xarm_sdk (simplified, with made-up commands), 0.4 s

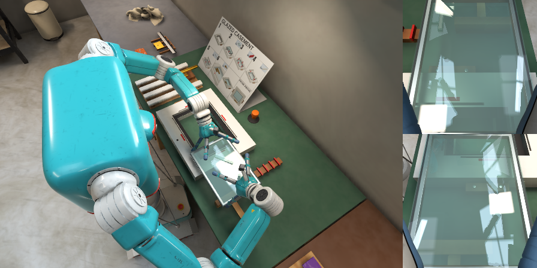R 398 -214 103, -12 70 -71, 79 -37 -49, 126, tips 0 -105 99, 104 0 100, 0 105 98, -105 0 98. L 375 -72 100, 13 -70 -70, -61 -61 50, 126, tips 0 105 99, 104 0 100, 0 -105 98, -105 0 99. Base. Camera 157 -484 967, 18 50 -85, 94 -34 1
right.set_servo_cartesian([397.7, -214.4, 103.3, -145.0, -30.4, 45.5])
right.set_gripper_position(850)
right.move_thumb(0.0, -104.8, 99.2)
right.move_index(104.0, 0.0, 100.3)
right.move_middle(0.0, 105.3, 98.4)
right.move_ring(-105.4, 0.0, 98.3)
left.set_servo_cartesian([375.4, -72.3, 99.6, 144.4, -30.2, -24.9])
left.set_gripper_position(850)
left.move_thumb(0.0, 104.8, 99.1)
left.move_index(104.0, 0.0, 100.3)
left.move_middle(0.0, -105.3, 98.4)
left.move_ring(-105.1, 0.0, 98.8)
base.move(0.0, 0.0, 0.0)

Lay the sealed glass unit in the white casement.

right.set_servo_cartesian([393.2, -106.4, 106.7, -143.4, -31.7, 44.9])
right.move_thumb(0.0, -105.3, 99.1)
right.move_index(105.0, 0.0, 98.6)
right.move_middle(0.0, 105.3, 99.4)
right.move_ring(-106.4, 0.0, 98.3)
left.set_servo_cartesian([374.8, 15.1, 105.2, 142.5, -31.3, -23.7])
left.move_thumb(0.0, 105.4, 99.2)
left.move_index(105.6, 0.0, 98.7)
left.move_middle(0.0, -106.4, 96.7)
left.move_ring(-105.6, 0.0, 98.7)
base.move(-0.1, 0.0, 0.0)
